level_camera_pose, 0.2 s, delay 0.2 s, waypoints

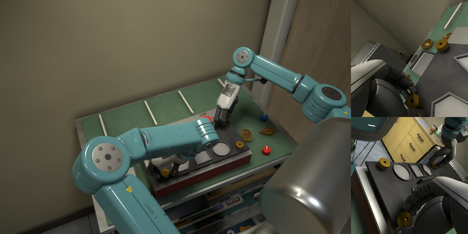R 154 748 684, -1 100 -1, -64 -1 -77, 29, tips 15 25 124, 24 68 125, 7 68 125. L -56 749 464, -1 100 -1, 100 1 3, 29, tips 15 -25 125, 24 -69 126, 6 -69 125. Base. Camera 1683, -2 73 68, 100 3 0
R539687421499600499436499423029t500500500i500500500m500500500 L486687366499600499600501503029t500500500i500500500m500500500 B500500500

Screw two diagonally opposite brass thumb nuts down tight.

R539687421500600500435500424024t500504500i500496500m500496500 L486687366499600500600501502023t500494500i500507500m500505500
